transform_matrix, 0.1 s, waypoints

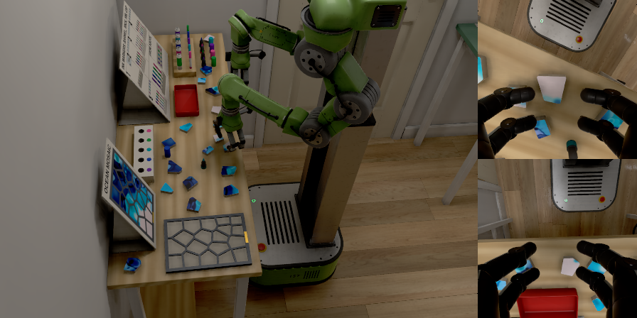R 235 -190 121, 0 0 -100, 0 100 0, 48, tips 18 -32 147, 18 32 147, -18 32 147, -18 -31 147. L 293 40 44, 0 0 -100, -39 92 0, 48, tips 18 32 131, 18 -32 130, -18 -32 131, -18 32 130. Base. Camera 443 1218 1302, -10 -65 -75, -99 11 4
right matrix: -1.000 0.000 -0.001 0.235 0.000 1.000 0.000 -0.190 0.001 0.000 -1.000 0.121; gripper: 0.048; thumb: 0.018 -0.032 0.147; index: 0.018 0.032 0.147; middle: -0.018 0.032 0.147; ring: -0.018 -0.031 0.147
left matrix: -0.921 -0.390 0.001 0.293 -0.390 0.921 0.004 0.040 -0.002 0.004 -1.000 0.044; gripper: 0.048; thumb: 0.018 0.032 0.131; index: 0.018 -0.032 0.130; middle: -0.018 -0.032 0.131; ring: -0.018 0.032 0.130
base: 0.000 0.000 0.000

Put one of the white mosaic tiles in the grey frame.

right matrix: -1.000 0.000 -0.002 0.235 0.000 1.000 -0.001 -0.190 0.002 -0.001 -1.000 0.121; thumb: 0.018 -0.033 0.147; ring: -0.018 -0.032 0.147
left matrix: -0.924 -0.382 -0.005 0.288 -0.382 0.924 -0.002 0.030 0.005 0.000 -1.000 0.017; gripper: 0.047; middle: -0.018 -0.032 0.130; ring: -0.018 0.033 0.131
base: 0.001 0.000 0.000
